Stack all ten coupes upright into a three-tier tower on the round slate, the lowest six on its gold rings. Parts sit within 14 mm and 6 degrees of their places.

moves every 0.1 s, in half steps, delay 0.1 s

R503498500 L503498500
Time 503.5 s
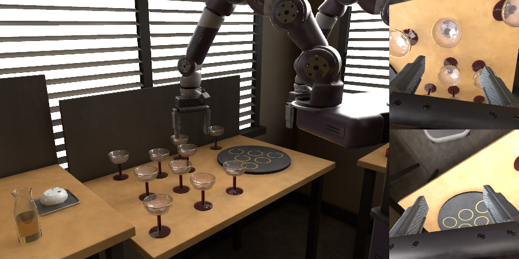C516 R605589555500600500406500466094e631469535 L499583515500600500406500466094e536469497

R514500506 L500506506501496501500
R531500517 L498516516504488501500
R553502532 L497532528508480503500
R571502548 L492546541511474506500
R583504554 L489554547513468507500
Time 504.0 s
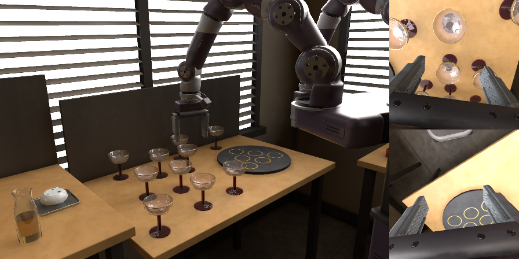C516 R615589561500600499406500466094e636469540 L497590521497600505411500454094e533474500

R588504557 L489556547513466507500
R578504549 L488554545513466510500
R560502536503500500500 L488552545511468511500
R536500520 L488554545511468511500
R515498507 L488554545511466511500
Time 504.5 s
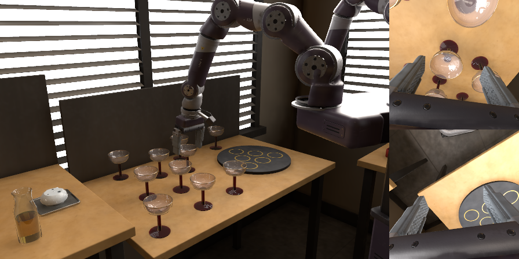C516 R632591572499600500406499466094e647469548 L493606533487598512430499429094e529487509

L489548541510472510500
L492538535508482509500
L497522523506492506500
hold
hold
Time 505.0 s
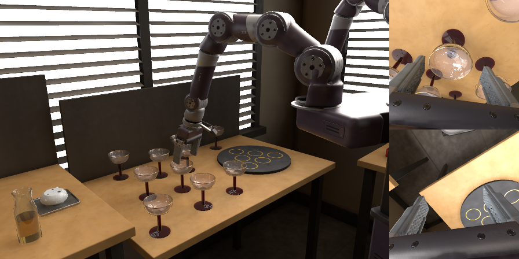C516 R632591573500600500406500466094e647469548 L491615541479597515441500419094e529496514

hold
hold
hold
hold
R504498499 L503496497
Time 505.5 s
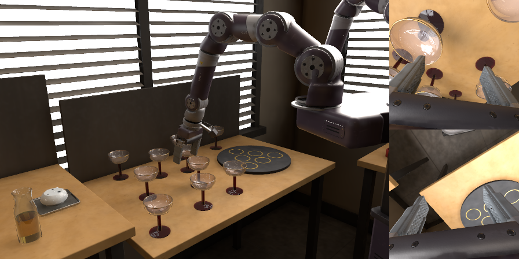C516 R632591573500600500406500466094e647469548 L491614541479597515441500419094e529496514

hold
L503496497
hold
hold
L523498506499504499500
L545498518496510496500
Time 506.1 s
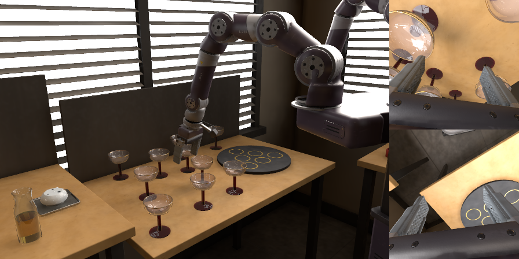C516 R632590573500600500406500466094e647469548 L491614541479597515441500419094e529495515

L572498531494516494500
L586498537493520493500
L579498532493520493500
L559498524496516496500
R501498499 L532500510
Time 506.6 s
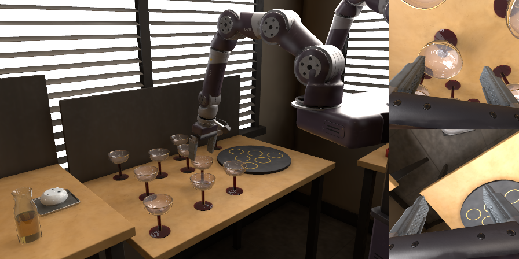C516 R632591573500600500406500466094e647469548 L509614549487598512429499429094e538493523

L511500503500502497500
L503498500
hold
hold
L503526500
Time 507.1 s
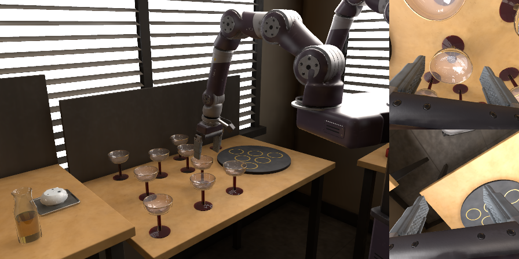C516 R632590573500600500406500466094e647469548 L512614550488599512428500431094e538493523

L501550504501502501500
L493548513
L483532520
L478516524
L481506521
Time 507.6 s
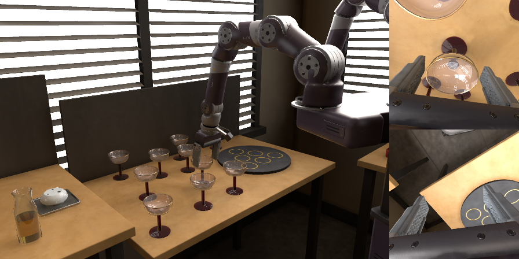C516 R632590573500600500406500466094e647469548 L509625553488598513427500432094e536504526

L490500513
hold
hold
L501496499500500500481
hold
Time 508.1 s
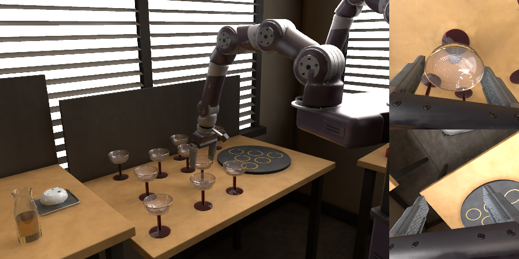C516 R632590573500600500406500466094e647469548 L507625556488598513427500432094e536505527

L501498499
hold
L503494500
L506476503
L511454509500502500500
L531440534500510500500
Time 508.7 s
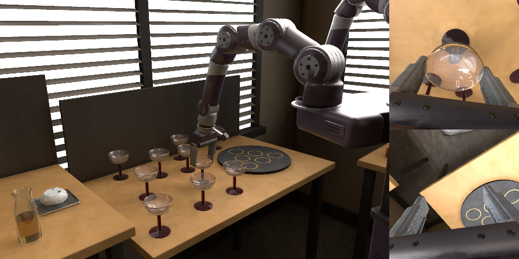C516 R632590573500600500406500466094e647469548 L507622556488598513427500432088e537501526

L553440560500516500500
L567460577500520500500
L574480587500524500500
L576496590500524500500
L575502589501524501500
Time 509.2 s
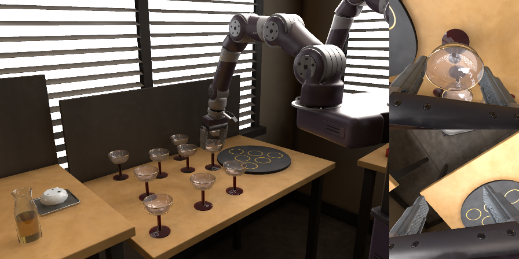C516 R632590573500600500406500466094e647469548 L522612575490599514417499445088e550498535

L575502589503524500500
L575502589501524499500
L578502589501524499500
L575502589503524500500
L575500589503524500500
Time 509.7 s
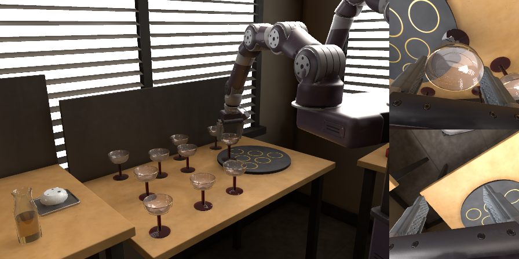C516 R632590573500600500406500466094e647468548 L542614599493599516407499464088e563508545

L572500586501522499500
L560500570503518500500
L542500549503514500500
L522498526
hold
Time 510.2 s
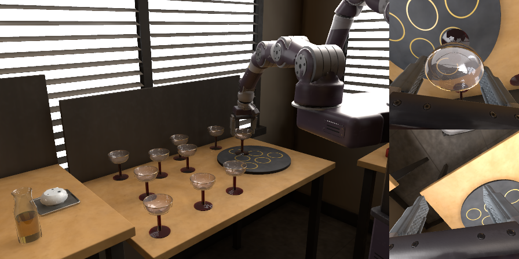C516 R632590573500600500406500466094e647468548 L556614617496599517402500480088e572521550

hold
hold
hold
L496518499
L492538497
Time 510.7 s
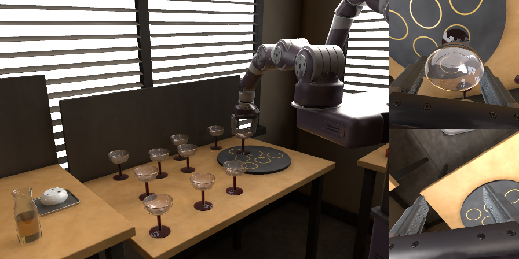C516 R632590573500600500406500466094e647468548 L557614618496598517402500480088e571523550

L493538496
L497522497500500500510
L500510497
hold
hold
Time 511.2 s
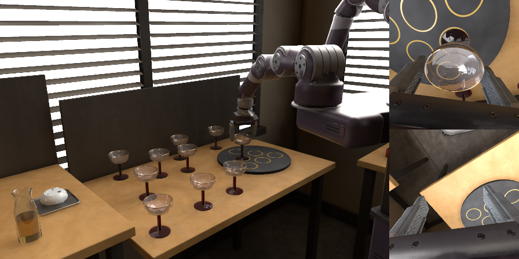C516 R632590573500600500406500466094e647468548 L555622618496599517402500480094e571531549

hold
hold
L500468497
L501442496
L497436486
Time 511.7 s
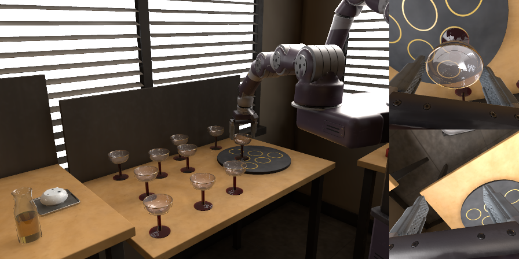C516 R632590573500600500406500466094e647468548 L555616618496598517402500480094e571524549

L491452467499496499500
L476464437499492499500
L465476409496488499500
L461486396494486500500
L459494392494486500500
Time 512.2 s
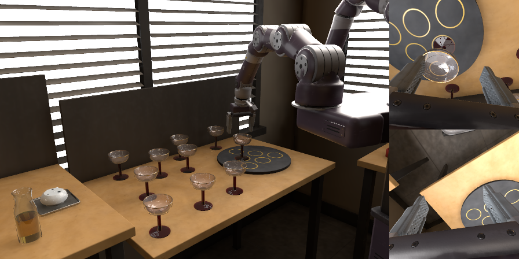C516 R632590573500600500406500466094e647468548 L549608600496599515404500472094e566502544

L459500392493484498500
L459502392493482498500
L459502392494480497500
L459500392494480497500
Re500502500 L458502390493478498500e457472470
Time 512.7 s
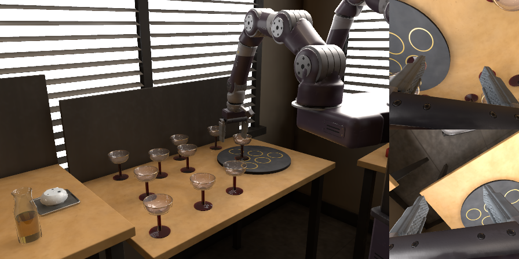C516 R632590573500600500406500466094e647469548 L538608572496599510410501457094e557491535

L458502390493476498500
L461502393494474497500
L461504393494474497500
L459504395496472499500
L458506393496470499500
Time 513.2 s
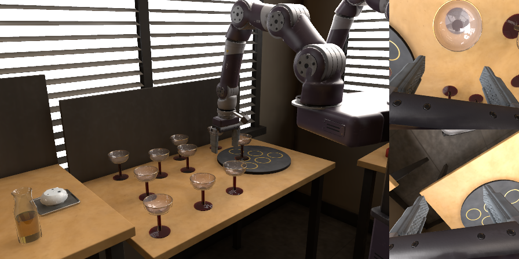C516 R632590573500600500406500466094e647469548 L527609544496600506422501437094e544485524

L459510392494466497500
L459512395494466497500
L461514393496464496500
L462514398496464496500
L470514418496470499500
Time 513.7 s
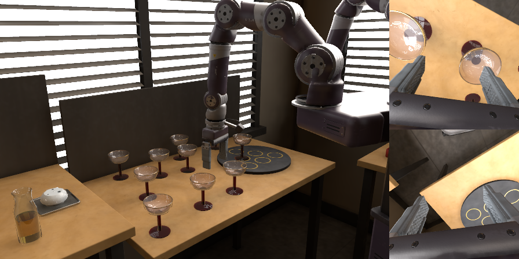C516 R632590573500600500406500466094e647469548 L517613516499600501446501416094e530487507

L478510440497478500500
L488504467
L497500489500496500500
hold
hold
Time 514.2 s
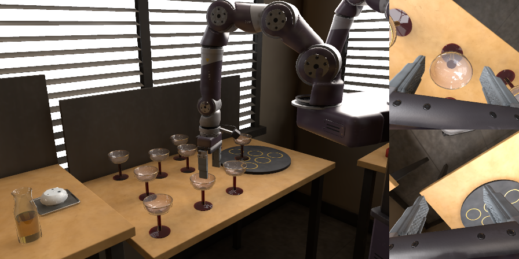C516 R632590573500600500406500466094e647469548 L514614508500600500455500411094e526488502

L501526499
L500554497
L490550504
L476532512
L473516515
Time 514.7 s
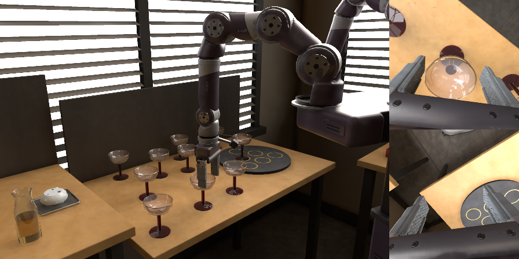C516 R632590573500600500406500466094e647469548 L511624509500600500455500411094e523498504

L474506514
L486500508
hold
hold
L501496499500500500481
hold
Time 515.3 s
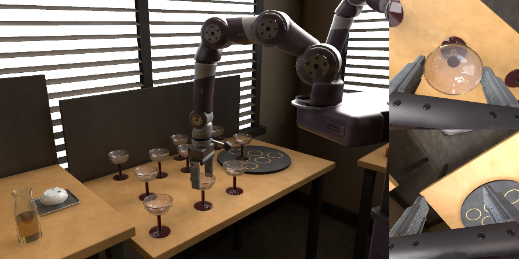C516 R632590573500600500406500466094e647469548 L507626511500600500455500411094e522500504

hold
hold
L503494500
L507470504500502500500
L511442511500506500500
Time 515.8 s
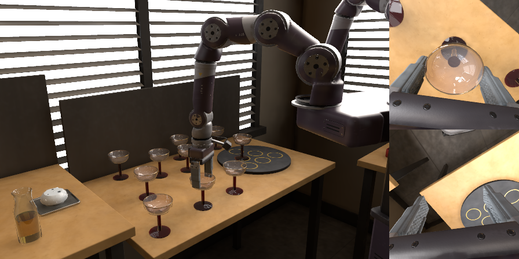C516 R632590573500600500406500466094e647469548 L507623511500600500455500411087e523497504

L518414521500508500500
L524398530500508500500
L530396540500512500500
L539406552500518500500
L546422567500522500500
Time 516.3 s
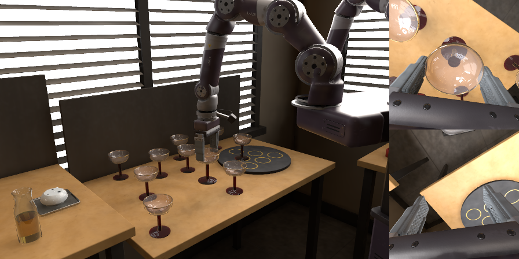C516 R632590573500600500406500466094e647469548 L514599521499600500445500416087e536476507

L553442580499524499500
L561462589500528497500
L564478594501530499500
L565488596501530499500
L565492596501530499500
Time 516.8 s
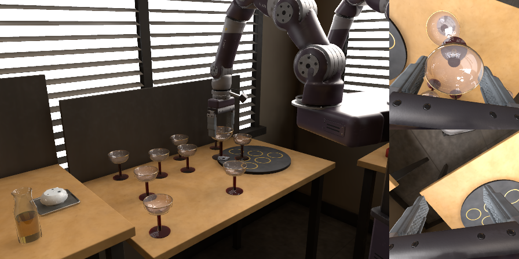C516 R632590573500600500406500466094e647469548 L528590545499600499426499433087e551471518

L564498597501530499500
L562506596501530499500
L564518594503530500500
L562532593503530500500
L559544587501528499500
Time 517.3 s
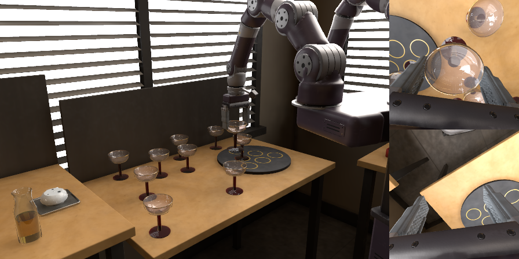C516 R632590573500600500406500466094e647469548 L544593570499600500411499455087e562480532

L557556584501526499500
L551566579503524500500
L547572571503522500500
L540564559503518500500
L532550544503516500500
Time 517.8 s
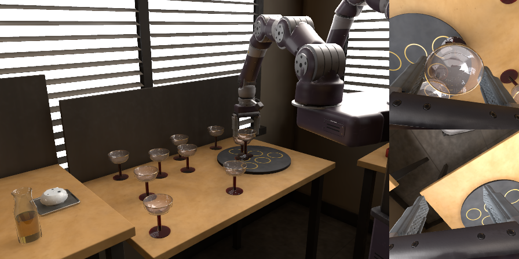C516 R632590573500600500406500466094e647469548 L557610591500600499403500475087e569501545

L518526524
hold
hold
L500498497
hold
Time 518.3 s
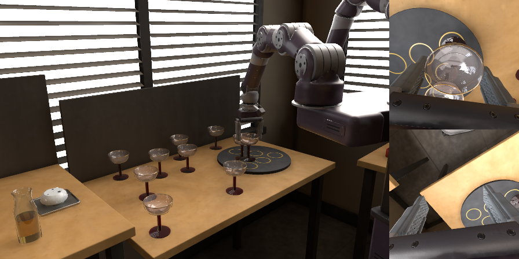C516 R632590573500600500406500466094e647469548 L559614594500600500402500479087e571506547

hold
hold
hold
L500498497
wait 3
L504520496
L507540493
L506538494
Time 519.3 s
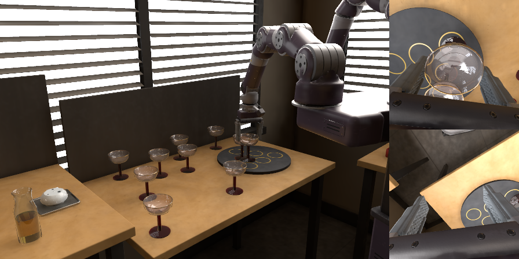C516 R632590573500600500406500466094e647469548 L560618593500600500402500478087e571509547

L503522497500500500510
L501510499
hold
hold
hold
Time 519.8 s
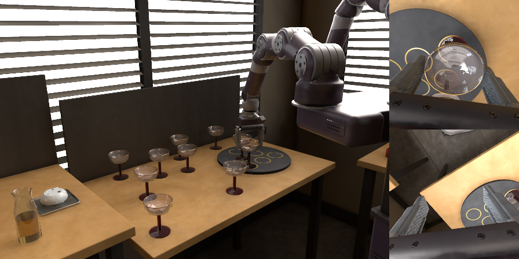C516 R632590573500600500406500466094e647469548 L560622593500600500402500478094e571512548

hold
L500470497
L500442494
L497438486
L489448472500498500500
L474454444500494500500
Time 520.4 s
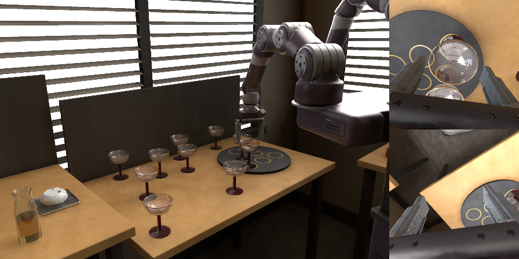C516 R632590573500600500406500466094e647469548 L560612591500600500402500478094e571501545

R497500497 L460458419499490499500
R479504490503494500500 L455466405499490499500
R458510480504486501500 L455472399499488499500
R431518469507478502500 L454476397499488501500
R410524462508470503500 L452476396499488501500
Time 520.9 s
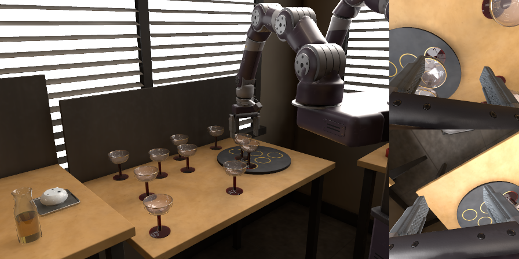C516 R626592570499600502409500460094e641471546 L549603569500600501405501470094e562484534

R403524457507468504500 L452476399497490500500
R400526455506468506500 L452478399497490500500
R400526455504468507500 L454478397497488500500
R402526456504468507500 L455476399499488501500
R403526457506468509500 L456478400499488501500
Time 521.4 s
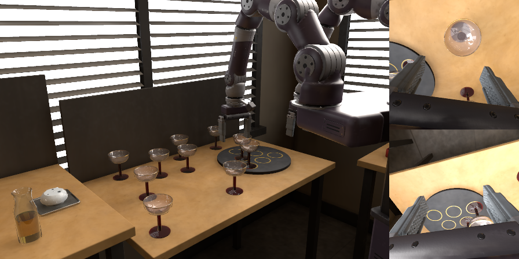C516 R600600560495600507424501435094e624479537 L536597542500600501408501460094e552474519

R402526456506466509500 L455478399499490501500
R403524457507468510500 L455478399497490500500
R399524456508468511500 L455476399497488500500
R400526455507466513500 L455476399497488500500
R402526456507466516500 L455476399499488501500
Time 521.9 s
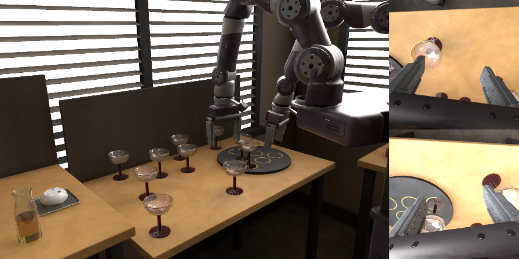C516 R572607549485598511447501415094e611490528 L524591516500600501413501451094e543467500

R400524457505466517500 L453476400499488501500
R403522457505468517500 L455478402499490501500
R421518465504474516500 L455476402497490500500
R444514474504482513500 L454476397497488500500
R471506487503490509500 L453476397499488501500
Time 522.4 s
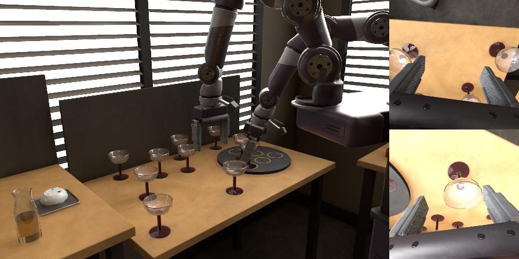C516 R548614539470595509471500404094e604502522 L512585489501600501418501443094e539463481

L455476399499490501500
L455474399497488500500
L453474400497488500500
L452474399497488500500
L455476402499490501500
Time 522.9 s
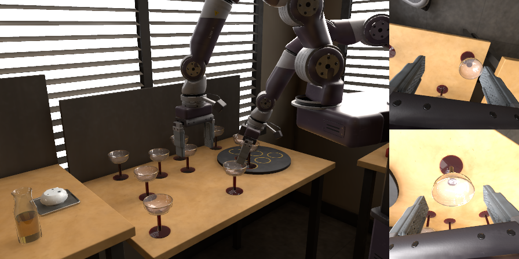C516 R546614538467594509474500403094e603502522 L499579462501600501425501434094e537463465

L463480419499492501500
L474486442497494500500
L485490467
hold
L501498499
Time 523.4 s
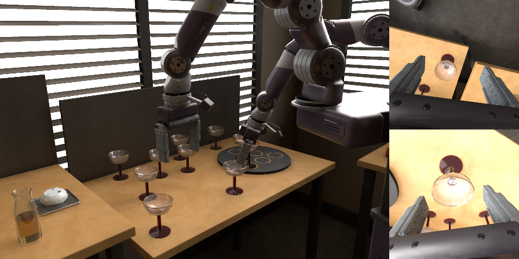C516 R546614537467594509474501403094e604502522 L492576447501600501428501430094e536464459

hold
hold
hold
L503498500
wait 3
R501528504499500501500
